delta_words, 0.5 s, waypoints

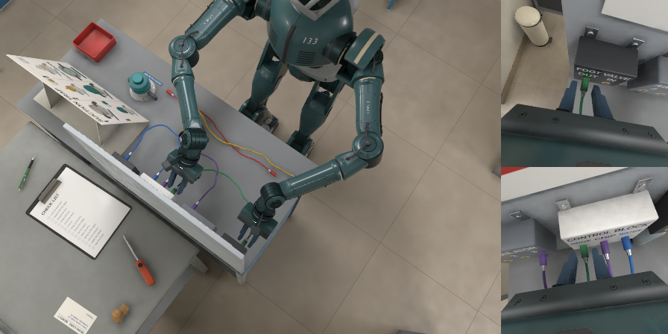R -220 1404 367, -36 79 -50, -82 -1 58, 28. L 9 1408 198, -36 79 -50, -80 1 60, 28. Base. Camera 2431, 2 95 30, 100 -2 0

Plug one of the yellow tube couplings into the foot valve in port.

R left 31 up 42 away 80 cw 8 open 4 L right 7 up 43 away 47 ccw 6 open 2 B500500500
